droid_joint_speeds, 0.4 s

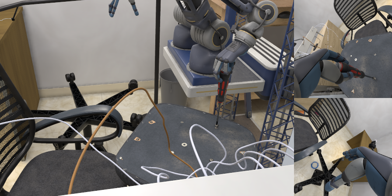R joints -18 -14 11 132 -28 32 50, 521 7 951, 0 0 -100, 100 0 0, 81, tips 13 -10 103, 18 89 104, 3 90 105, -11 90 102. L joints 20 39 -102 141 -105 -88 39, 263 427 857, 5 3 -100, -93 -37 -6, 21, tips 13 -20 104, 20 -52 104, 6 -55 105, -8 -36 47. Torso joints 360. Camera 651 1224 1289, -16 -84 -51, -98 18 1

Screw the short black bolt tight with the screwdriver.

[0.00, 0.00, 0.00, 0.00, 0.00, -0.01, 0.00, 0.00, 0.000, 0.000, 0.000, 0.000, 0.000, 0.000, 0.000, 0.000, 0.000, 0.000, 0.000, 0.000, 0.50, -0.16, 0.80, -0.60, -0.86, -0.29, -1.02, 0.93, 0.000, 0.000, 0.000, 0.000, 0.000, 0.000, 0.000, 0.000, 0.000, 0.000, 0.000, 0.000, 0.002]
